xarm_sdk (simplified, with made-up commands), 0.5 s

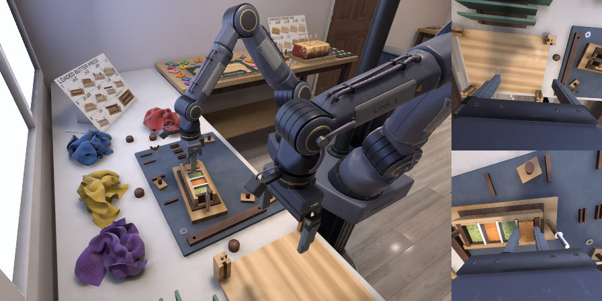R 483 -212 891, 1 0 -100, -13 -99 0, 29. L 471 251 1064, 0 0 -100, 0 -100 0, 110. Base. Camera 743 493 1486, -40 -71 -58, -88 48 2
right.set_servo_cartesian([482.9, -211.6, 891.2, -179.9, -0.4, -7.3])
right.set_gripper_position(227)
left.set_servo_cartesian([471.1, 250.5, 1064.1, -180.0, 0.1, 0.0])
left.set_gripper_position(850)
base.move(0.0, 0.0, 0.0)

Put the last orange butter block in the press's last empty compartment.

right.set_servo_cartesian([482.4, -212.1, 890.9, -179.9, -0.5, -7.2])
right.set_gripper_position(312)
left.set_servo_cartesian([471.0, 250.4, 1064.2, -180.0, 0.0, 0.0])
base.move(0.1, 0.1, 0.0)
